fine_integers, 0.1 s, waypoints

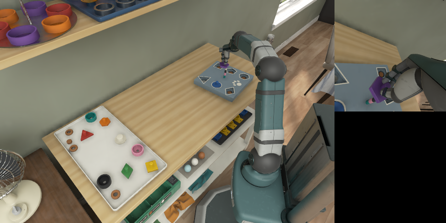R 247 -629 150, 0 -2 -100, 27 -96 2, 8, tips 15 32 124, 24 56 126, 6 56 126. Base. Camera 315 545 898, 17 -67 -72, -97 -22 -2
24730,-62930,14984,30880,4309,-77,815,1533,3244,12429,2405,5558,12584,609,5561,12570,0,0,0

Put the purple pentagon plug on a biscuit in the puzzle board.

20118,-69020,13716,30901,3843,-84,0,1614,4062,12222,2286,5094,12440,592,5236,12439,-24,-1,-5
